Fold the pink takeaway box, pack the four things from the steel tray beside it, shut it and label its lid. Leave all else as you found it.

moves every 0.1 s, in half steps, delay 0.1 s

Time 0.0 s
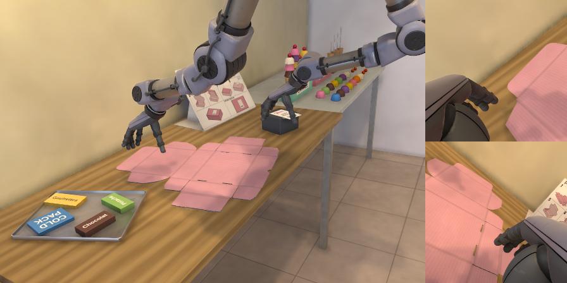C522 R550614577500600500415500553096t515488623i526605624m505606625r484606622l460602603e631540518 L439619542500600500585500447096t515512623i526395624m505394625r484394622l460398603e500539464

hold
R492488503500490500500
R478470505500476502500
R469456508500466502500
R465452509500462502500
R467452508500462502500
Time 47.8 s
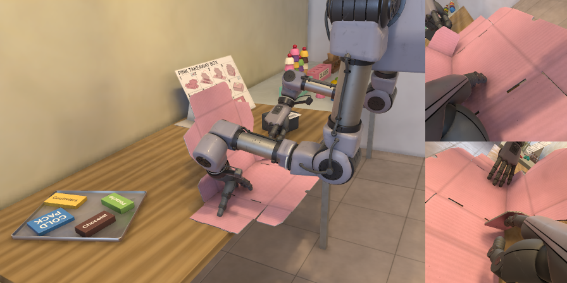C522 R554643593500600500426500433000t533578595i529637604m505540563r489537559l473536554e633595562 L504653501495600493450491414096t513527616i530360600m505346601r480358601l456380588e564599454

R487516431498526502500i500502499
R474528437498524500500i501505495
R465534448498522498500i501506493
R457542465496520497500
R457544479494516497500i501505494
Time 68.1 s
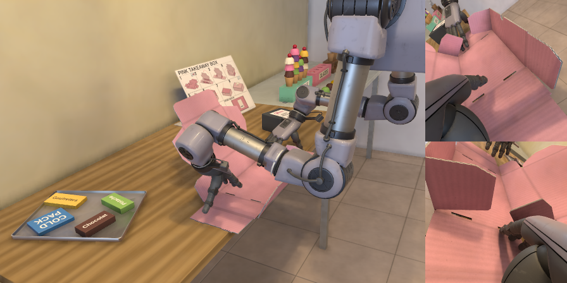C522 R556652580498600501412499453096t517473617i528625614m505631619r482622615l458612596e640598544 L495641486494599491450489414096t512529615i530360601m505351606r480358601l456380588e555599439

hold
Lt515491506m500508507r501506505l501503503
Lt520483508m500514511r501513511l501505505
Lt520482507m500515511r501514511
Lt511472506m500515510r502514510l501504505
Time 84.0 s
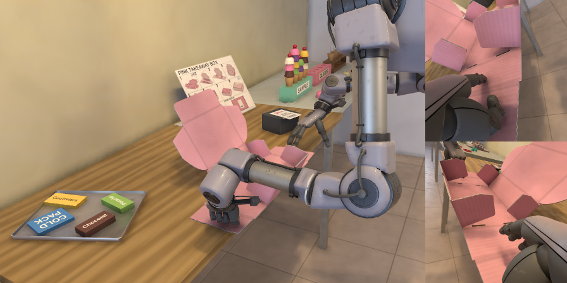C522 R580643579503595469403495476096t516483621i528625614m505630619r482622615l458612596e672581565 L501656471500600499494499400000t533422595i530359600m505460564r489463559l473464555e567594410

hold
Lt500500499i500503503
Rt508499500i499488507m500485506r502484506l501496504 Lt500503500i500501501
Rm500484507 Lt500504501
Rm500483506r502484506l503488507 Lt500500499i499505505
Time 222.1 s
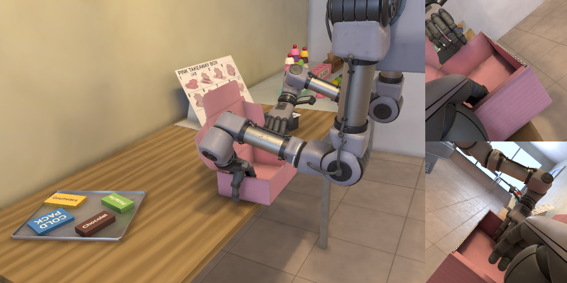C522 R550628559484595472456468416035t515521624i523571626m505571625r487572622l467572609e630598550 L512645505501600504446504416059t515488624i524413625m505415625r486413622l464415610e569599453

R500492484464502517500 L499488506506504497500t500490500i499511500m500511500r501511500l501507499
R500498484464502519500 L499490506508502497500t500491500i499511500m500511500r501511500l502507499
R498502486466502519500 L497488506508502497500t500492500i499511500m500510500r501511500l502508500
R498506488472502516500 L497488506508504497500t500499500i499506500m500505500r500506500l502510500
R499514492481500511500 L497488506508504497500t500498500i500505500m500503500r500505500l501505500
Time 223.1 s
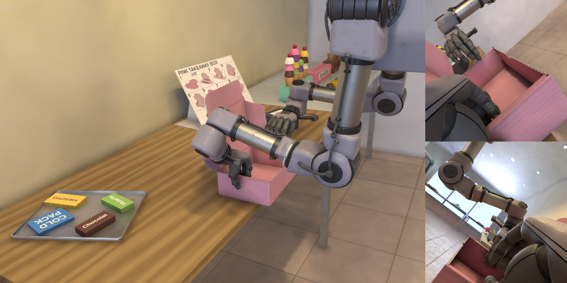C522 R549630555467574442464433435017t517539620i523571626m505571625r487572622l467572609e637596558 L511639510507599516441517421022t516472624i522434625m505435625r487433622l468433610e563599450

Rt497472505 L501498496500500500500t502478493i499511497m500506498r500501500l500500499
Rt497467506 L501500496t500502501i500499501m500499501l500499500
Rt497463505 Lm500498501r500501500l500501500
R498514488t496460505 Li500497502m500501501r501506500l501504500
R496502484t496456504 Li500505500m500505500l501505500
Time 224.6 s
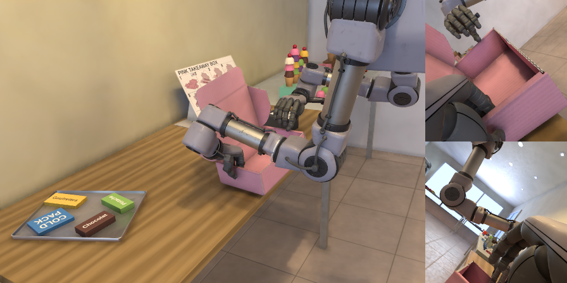C522 R557612553465574442464433436026t502530622i523571626m505571625r487572622l467572609e651591565 L506637518510598519439521424004t516453619i522435628m505433628r487432625l467431612e556598456

R472504484t509494500 L537494505507502493500t501490496i499510497m500505498r500502499l500501500
R476510471493498505500t502510500 Lt498500501i500498501m500494502r499491503l498489502
Rt499512500 Lt498500500l499494501
Rt499509500 Ll499495501
R498500498 Li500502499r500498500
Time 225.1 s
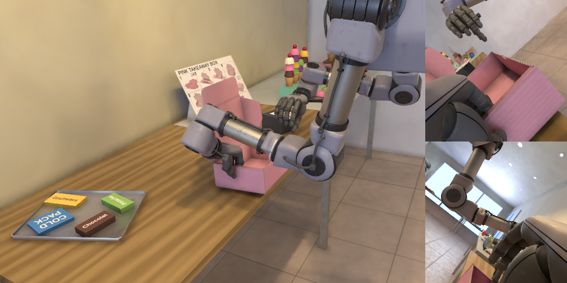C522 R557612554465573441465432436037t515519625i523571626m505571625r487572622l467572609e652590566 L507637518510597520439522424007t517457620i522434628m505436628r488436625l468436611e555597457

Rt500502500
hold
Lt499498500
Li500502500
Li500503500
R511494511505504495500 L490500503
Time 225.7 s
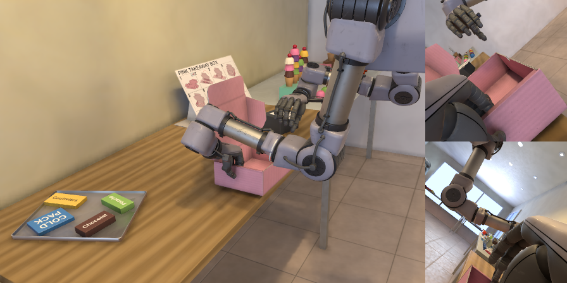C522 R556612553465573441465432436035t515522625i523571626m505571625r487572622l467572609e652590566 L507637518510598520439522424007t516456621i522434628m505435629r488434625l468433612e556597457

R530484528515510488500 L473498510t500498499
R546478542520514483500 L458498516
R548476546522514483500 L450498519t500497499i500503499
R546474544522514483500 L444500519i500503499
R546474542522516483500 L438500520t500496498
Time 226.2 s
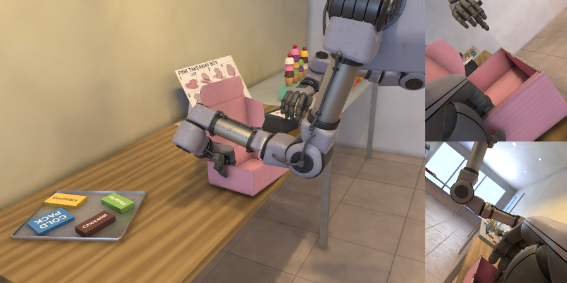C522 R564609561469583454453444432035t515522625i523571626m505571625r487572622l467572609e665578578 L499637520510598520439522424006t515457621i522436628m505435629r488434625l468432612e548596459

R541478539520514485500 L440498522500498502500t501496498
R537480534516512486500 L446498519
R532484530515510488500 L452500516t501496498l500501499
R521490521511508493500 L448502517500498500500t501495498l500502499
R509496511 L442504522l501503499
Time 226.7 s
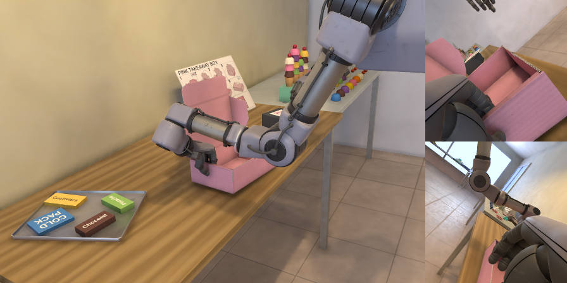C522 R576603572477594474438465430035t515522625i523571626m505571625r487572622l467572609e673531606 L484637525510598519439521424006t515457620i522436627m505435629r488434625l468432611e531588465

L438506518
L440508516
L448508519t501495498l501503500
L456506518
L471504510
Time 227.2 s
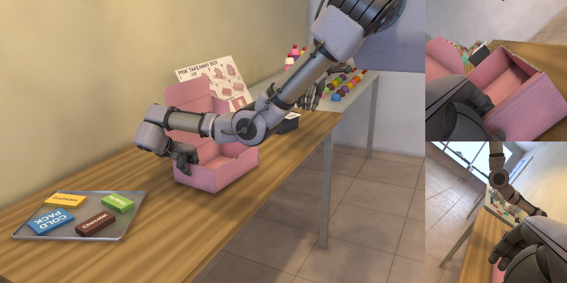C522 R576603572477594475437466430035t515522625i523571626m505571625r487572622l467572609e672529607 L470639530510598520439522424006t516457620i522436627m505435629r488434625l468433611e518578471

Lt502494498
hold
hold
hold
L498500500
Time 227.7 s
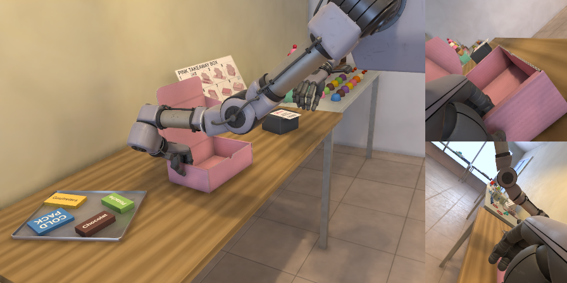C522 R576603572477594475437466430035t515522625i523571626m505571625r487572622l467572609e672529607 L467639531510598520439521423006t516456620i522436628m505435629r488434625l468434611e513573473

hold
B502500500
B503501500
Ll500502500 B505501500
Lt501494498 B506502500
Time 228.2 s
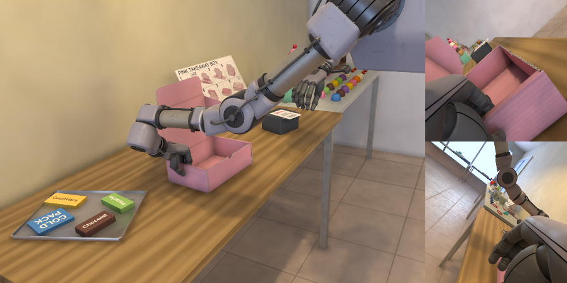C522 R575603573477594475437466430035t515522625i523571626m505571625r487572622l467572609e672529607 L466639532510598520439521423006t516456620i522436628m505435629r488434625l468434611e512572474

B507502500
Lt500494497 B508502500
Ll501503500 B509502500
B510503500
B510503500
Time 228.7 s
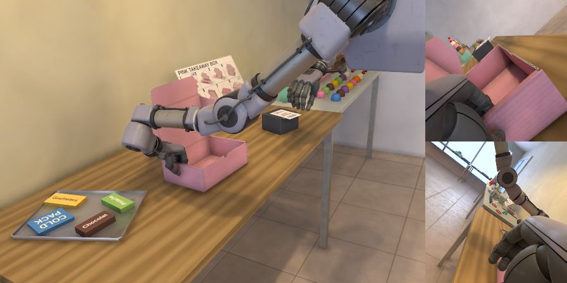C522 R571603574477594475437466430035t515522625i523571626m505571625r487572622l467572609e668529608 L462639533510598520439521424005t516456620i522435628m505435629r488434625l468433612e509572475

B511503500
B511503500
Ll501504500 B510503500
B510503500
B509502500
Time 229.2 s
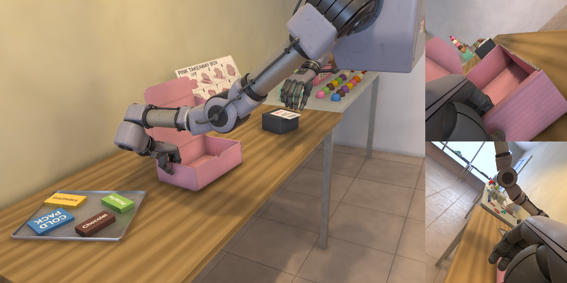C522 R566603575477594475437466430035t515522625i523571626m505571625r487572622l467572609e663529610 L456639534510598519439521424005t516456620i522436627m505435629r488434625l468433612e503572476

Lt501494498i500503500 B508502500
B507502500
B506502500
B505501500
B504501500
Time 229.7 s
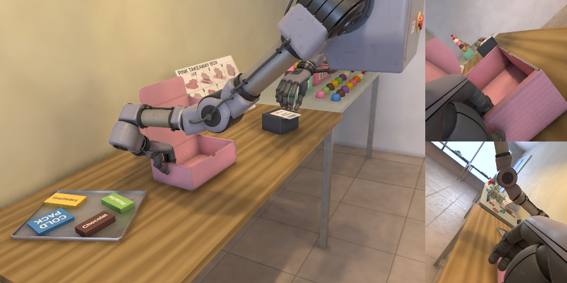C522 R562603576477594475437466430035t515522625i523571626m505571625r487572622l467572609e658529611 L453639535510598520439521424005t516456620i522435628m505435629r488434625l468434612e499572477

Li500504499
hold
B502501500
Lt501494497 B505501500
B508502500
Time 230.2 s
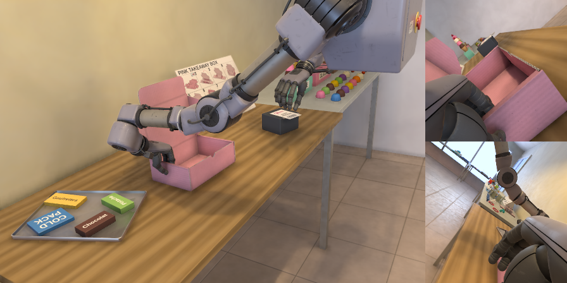C522 R561603577477594475437466430035t515522625i523571626m505571625r487572622l467572609e657529611 L452640536510598520439521424005t516456620i522436628m505435629r488434625l468434612e498572478

Li500504499l500502499 B509502500
B509503500
Lt500494497 B508502500
B506502500
Li500504499
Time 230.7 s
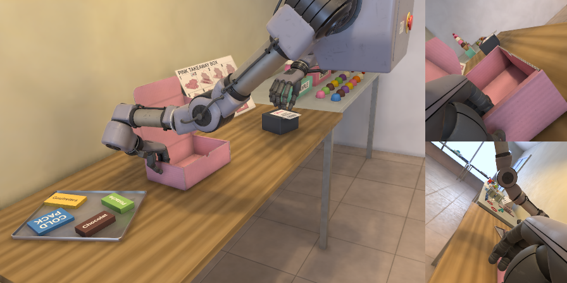C522 R556603578477594475437466430035t515522625i523571626m505571625r487572622l467572609e653529613 L447639537510598519439521423005t516456620i522436628m505435629r488434625l468434611e494572479

hold
hold
hold
hold
L500504500t501496498i500501498m500497499r500497500l500499500
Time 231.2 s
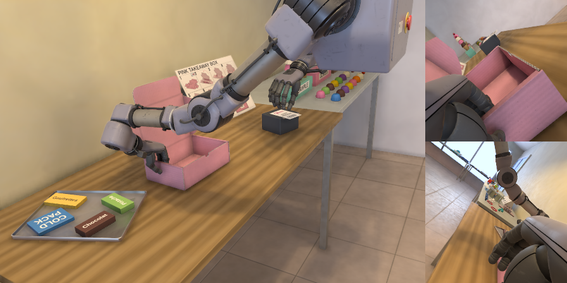C522 R556603578477594475437466430035t515522625i523571626m505571625r487572622l467572609e652529613 L447639537510598520439521423005t516456620i522436628m505435629r488434625l468434611e493572479

L500506500t501501499i500497498m500494499r499494499l500498500
L500504500t500512502i501492497m500493498r499493498l498493499
Lt499522504i501490497m500493498r499493498l497488498
Lt499526505i501490499m500494499r499494498l498491498
L500498500t499517503i500495501m500496499r500497499l499496499
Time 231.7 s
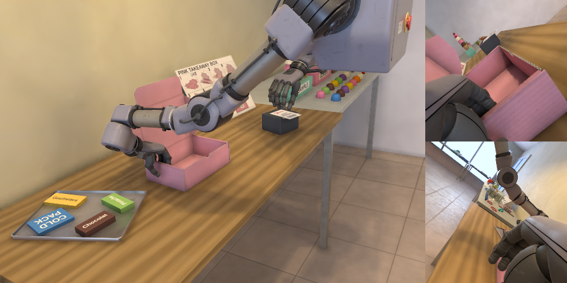C522 R556603578477594475437466430035t515522625i523571626m505571625r487572622l467572609e652529613 L447640537510598520439521423028t516470622i523427624m505427626r487426623l466425610e493572479

L504482498t500507501m500499499r500499499
L509462493i500501501l500501500
L518442482
L520432471498500500500i500501500
L516434454490496503500
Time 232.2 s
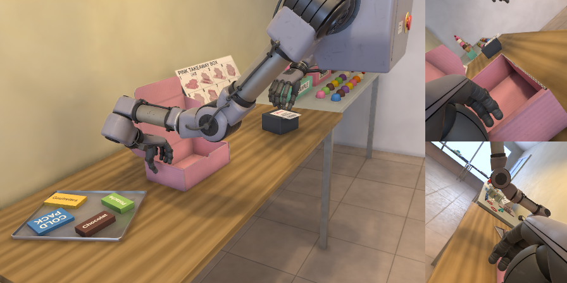C522 R556603578477594475437466430035t515522625i523571626m505571625r487572622l467572609e652529613 L449631535509598520439521423042t515482624i523424625m505425625r487424622l466423609e497578476

L510448438481490507500
L505460427473486510500
L501468427471486512500
L500480452481492507500
hold
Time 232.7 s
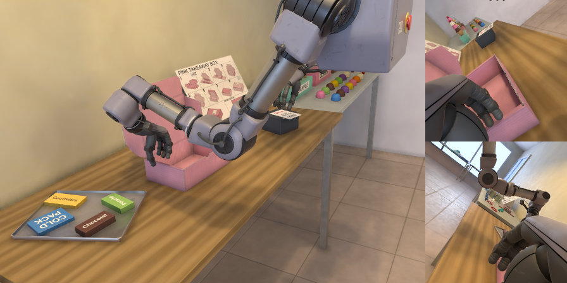C522 R556603578477594475437466430035t515522625i523571626m505571625r487572622l467572609e652529613 L451620518500600502446501416042t515482624i523425625m505425625r487424622l466424609e505586467

hold
L498500502500500500500
hold
Lt500503501i500496501m500498501r500502500
Lt499512502i501486502m500490502r501514494l501507500
Lt500522500i502480501m500480501r502532475l505526491
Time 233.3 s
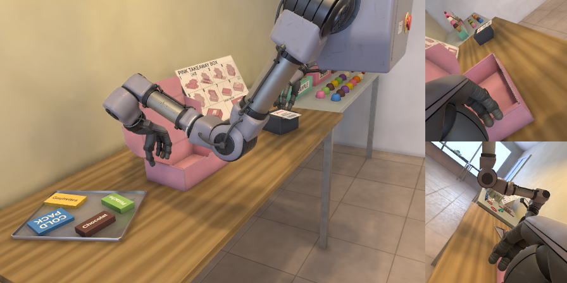C522 R556603578477594475437466430035t515522625i523571626m505571625r487572622l467572609e652529613 L451619517500600500447500415043t515482624i523424626m505425625r487424622l466424609e506587466

Lt500525498i502476498m500474500r502533455l507536473
Lt500519497i502483497m500479498r501519458l506530458
Lr500505473l502513463
Lt500504499r500499489
Lr500500494l500499492
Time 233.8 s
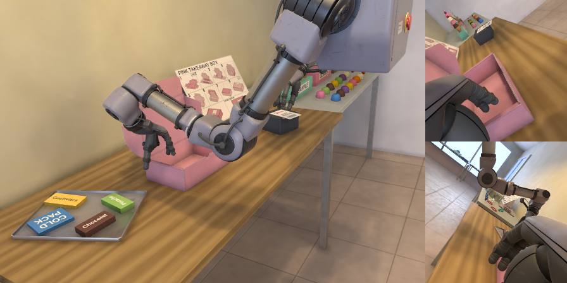C522 R556603578477594475437466430035t515522625i523571626m505571625r487572622l467572609e652529613 L451619517500600500447500415096t515511623i526395625m505395625r489460572l473464569e506587466

L499504496498498500500l500499496
L497516476494486497500r500500498
L492530455487474496500l500500499
L488538441483468494500
L488538441483466494500
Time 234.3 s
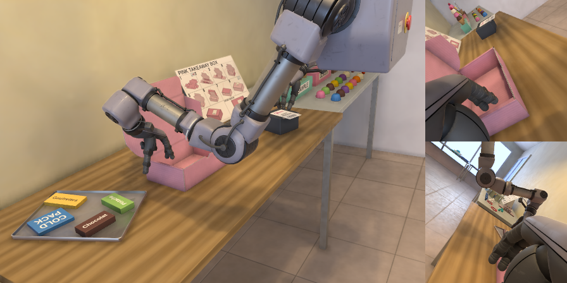C522 R556603578477594475437466430035t515522625i523571626m505571625r487572622l467572609e652529613 L450622512502600496455497411096t515512623i526394624m505394625r489460566l473462560e506588463

L488538439483464494500
L490538437483464496500
L490536435484466498500
L490534435484466498500
L492532437486466498500
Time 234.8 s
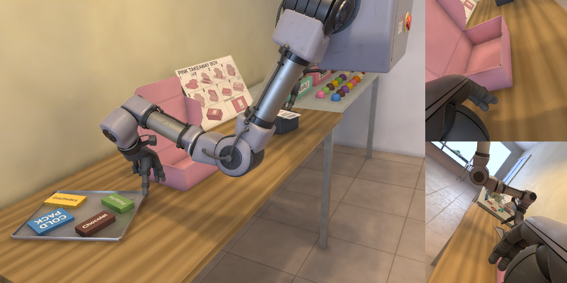C522 R556603578477594475437466430035t515522625i523571626m505571625r487572622l467572609e652529613 L447632496510598483484484403096t515512623i526394624m505394625r489460566l473462560e509591451

L492532435486466498500
L491530431484464500500
L491526431484464500500
L493526430486466500500
L493524428486466502500
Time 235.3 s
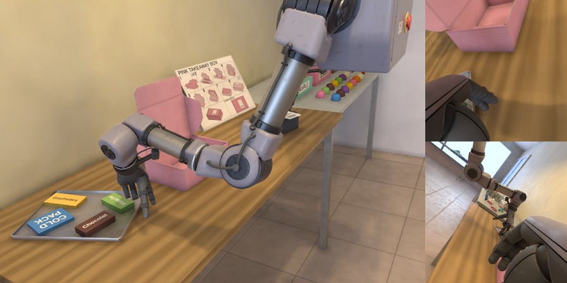C522 R556603578477594475437466430035t515522625i523571626m505571625r487572622l467572609e652529613 L446640478519595474514471405096t515512623i526394624m505394625r489460566l473462560e511592438

L490522427486464504500
L490518427486466504500
L490518425486464504500
L492516426487466506500
L495518418485464506500m500500501
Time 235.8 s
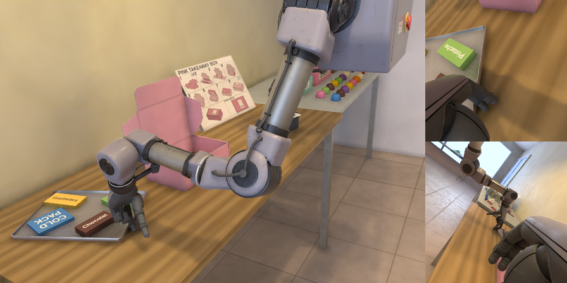C522 R556603578477594475437466430035t515522625i523571626m505571625r487572622l467572609e652529613 L443644460525592471543462418096t515512623i526394624m505394624r489460566l473462560e514590424

L497520412485464506500
L494522408483462506500m500499502
L496522408482462504500
L498518407482462504500
L498516405483462506500m500497502
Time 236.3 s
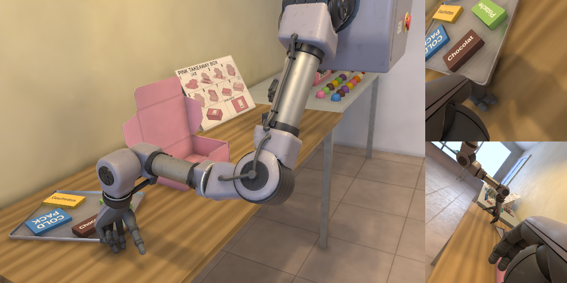C522 R556603579477594475437466430035t515522625i523571626m505571625r487572622l467572609e652529613 L440645441525593472569462438096t515512623i526394624m505396624r489460566l473462560e518585408

L496510406485462508500m500497502
L494504410487464510500m500497502
L489496413489464511500
L485488419492464515500m500498501
L479476428494466519500m500500499
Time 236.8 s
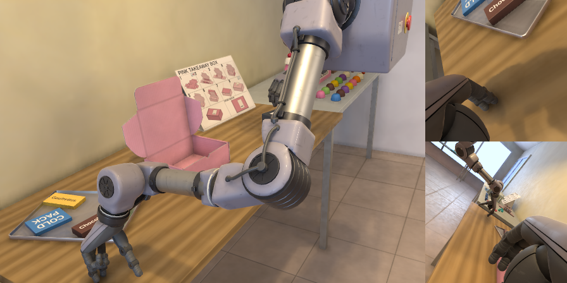C522 R556603578477594475437466430035t515522625i523571626m505571625r487572622l467572609e652529613 L437645420524593472588467466096t515512623i526394624m505392626r489460566l473462560e521576393

L477468432497468523500m500502499
L476462441503472524500
L473458451507474525500
L472454467516478526500
L474452485521480523500
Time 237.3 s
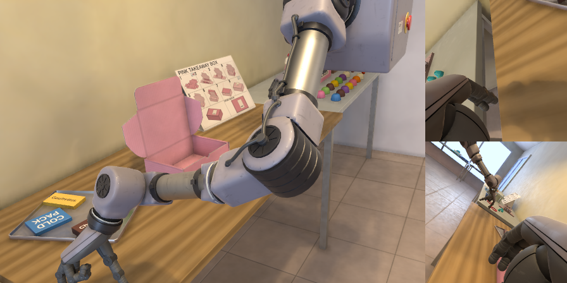C522 R556603578477594475437466430035t515522625i523571626m505571625r487572622l467572609e652529613 L431636403512597477599486492096t515512623i526394624m505394626r489460566l473462560e520560379

L483454508529484518500
L489464528532488512500
L497482527523494503500
L500494514
hold
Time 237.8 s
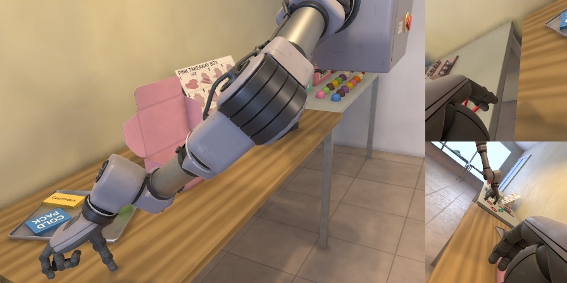C522 R556603578477594475437466430035t515522625i523571626m505571625r487572622l467572609e652529613 L426627406500600499600500502096t515512623i526394624m505394626r489460566l473462560e512536371

hold
hold
hold
L500500498
L499500496
hold
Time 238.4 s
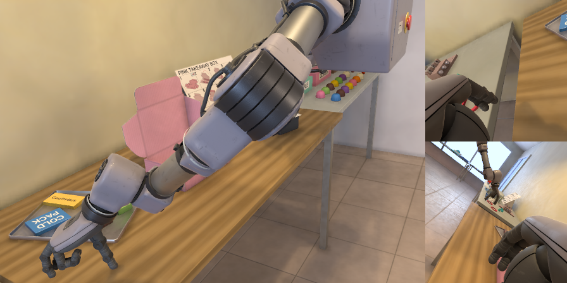C522 R556603578477594475437466430035t515522625i523571626m505571625r487572622l467572609e652529613 L426627406501600500600499503096t515512623i526394624m505394626r489460566l473462560e511535371

hold
hold
hold
B499503494
B497510484
B495517471
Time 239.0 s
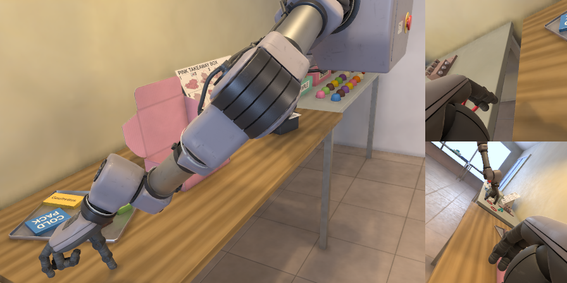C522 R557603578477594475436466431035t515522625i523571626m505571625r487572622l467572609e653529612 L425627407501600500600499502096t515512623i526394624m505394626r489460566l473462560e510535371

B493524460
B492530449
B490537439
B489541432
B489545426
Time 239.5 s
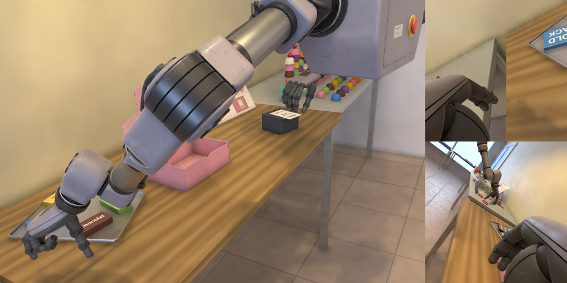C522 R567603567473594480425466443035t515522625i523571626m505571625r487572622l467572609e666529588 L409627421501600500599499485096t515512623i526394624m505394626r489460566l473462560e489535371

B489547422
B488549418
B488549418
B488549418
B489547422
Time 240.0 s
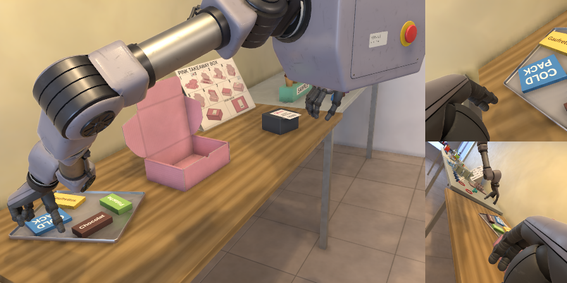C522 R581603545468594488412466467035t515522625i523571626m505571625r487572622l467572609e681529538 L387627450501600500590499457096t515512623i526394624m505394626r489460566l473462560e451534380

B489544427
B490541432
B491535442
B492530449
B493523460
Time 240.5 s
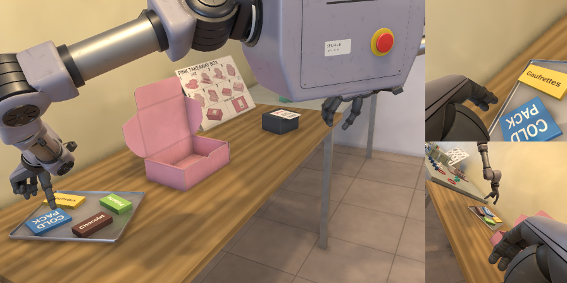C522 R586603525466594496407466489035t515522625i523571626m505571625r487572622l467572609e682529491 L375627479500600499577499437096t515512623i526394624m505394626r489460566l473462560e419534396

B495516472
B498509485
hold
hold
hold
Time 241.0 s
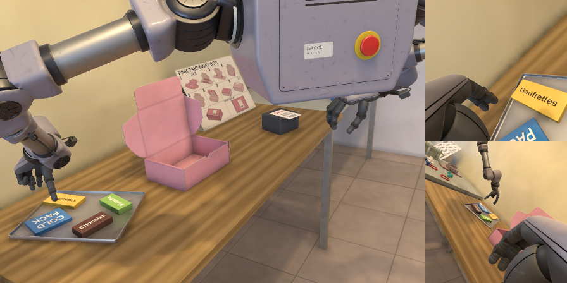C522 R587603519466594499406466495035t515522625i523571626m505571625r487572622l467572609e680529475 L374627489500600500573499431096t515512623i526394624m505394626r489460566l473462560e409534404

hold
hold
hold
hold
L492524497
L487550496500502500500
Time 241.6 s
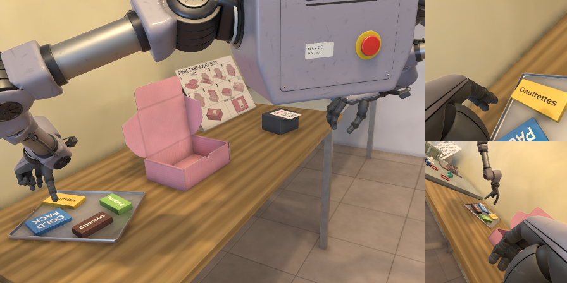C522 R587603519466594499406466495035t515522625i523571626m505571625r487572622l467572609e680529475 L373627488500600500573500431096t515512623i526394624m505394626r489460566l473462560e409535404

L496570497500504500500
L492566499500504502500
L490558501
L496550501
L500544500
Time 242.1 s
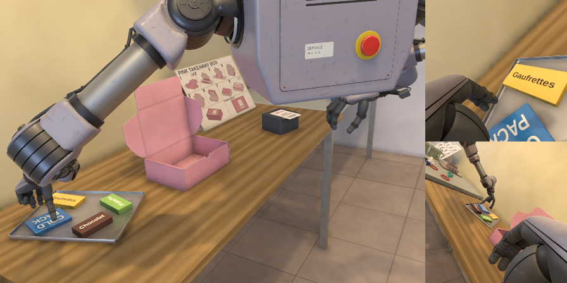C522 R587603519466594499406466495035t515522625i523571626m505571625r487572622l467572609e680529475 L371642488500600500571500430096t515512623i526394624m505394626r489460566l473462560e423562403

L500540500
L500528500
hold
hold
hold
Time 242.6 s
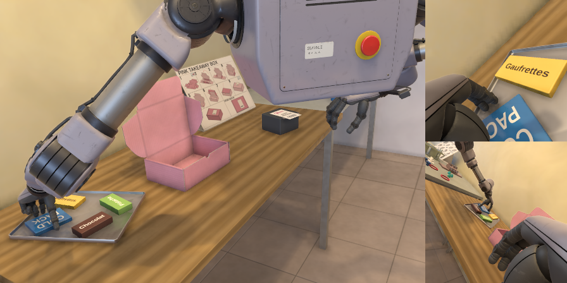C522 R587603519466594499406466495035t515522625i523571626m505571625r487572622l467572609e680529475 L371649488499600500571501430096t515512623i526394624m505394625r489460566l473462560e429571406

L502506498t500497501i500503501m500502500
L500508498t500495501i500505501m500505500
Lm500505500
Lt500496500i500505500m500506500
Lt500493501i500505500m500507501
Lt500492501i500505500
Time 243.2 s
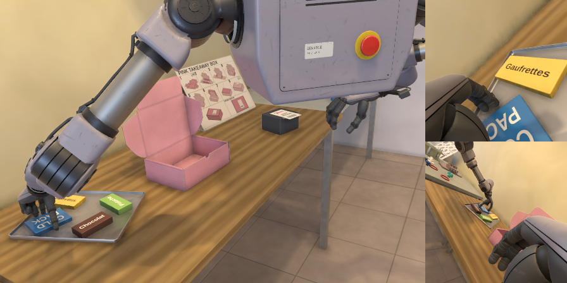C522 R587603519466594499406466495035t515522625i523571626m505571625r487572622l467572609e680529475 L370649488499600501571501430094t515508624i525402625m505396624r489460566l473462560e429571406

Lt500492501i499505500m500507501
Li499505500m500507501
Lt500493500i499505500
Lt500493500i499506500m500507501
Lt500493500i499506500
Lt500492500i499506500
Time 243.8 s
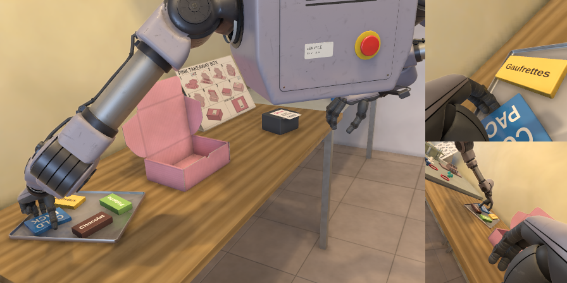C522 R587603519466594499406466495035t515522625i523571626m505571625r487572622l467572609e680529475 L370649488499600500571501430082t515502624i525409625m505400625r489460566l473462560e429571406

L503508496500500498500t500492500i499506500m500506500
L505504495i499506500
L503502494t501492500i499506500m500506500
L501500496t501493501m500506501
L502494498t501492501i499506501m500506501
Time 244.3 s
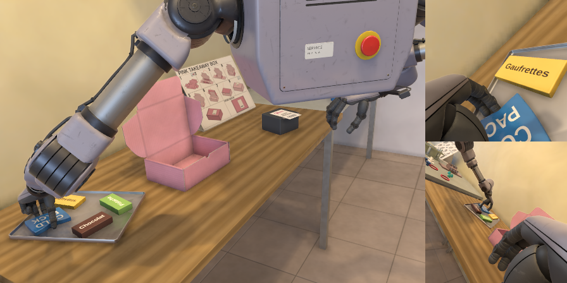C522 R587603519466594499406466495035t515522625i523571626m505571625r487572622l467572609e680529475 L371649488500600500571501429069t515495624i524414625m505406625r489460566l473462560e429571406

L502476498i499506500m500506500
L500454498m500505500
L498440500t500496500i500504500m500505500
L498438500i500505500m500505500
L500460500t500497500i500505500m500505500
